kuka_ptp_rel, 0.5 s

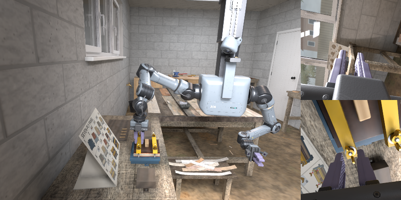R joints -25 118 12 101 -70 21 113, 417 -524 134, 0 0 -100, -2 100 0, 25. L joints -29 35 -54 128 61 8 -87, 327 171 19, 100 -1 -1, -1 -1 -100, 20. Torso joints 317. Base. Camera 1318 -353 597, -96 -12 -24, -13 99 3

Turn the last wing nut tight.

R: PTP_REL {A1 20.22, A2 4.08, A3 -13.43, A4 15.95, A5 0.92, A6 3.46, A7 25.42}
R: GRIP(50.2)
L: PTP_REL {A1 0.03, A2 0.02, A3 0.00, A4 0.22, A5 -0.02, A6 -0.12, A7 -0.17}
SET_torso({t1 -1.2})
